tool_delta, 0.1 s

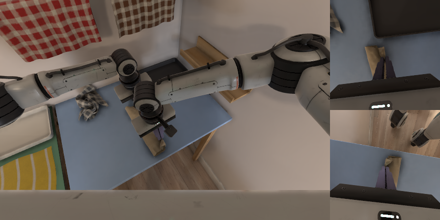R -21 532 239, 9 99 5, -85 10 -51, 2. L -101 532 376, 7 99 9, 85 -11 51, 7. Base. Head 0 56. Camera 575, 0 83 56, 100 0 0

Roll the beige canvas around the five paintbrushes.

R500494501500500499498 L500504501500500500499 B500500500
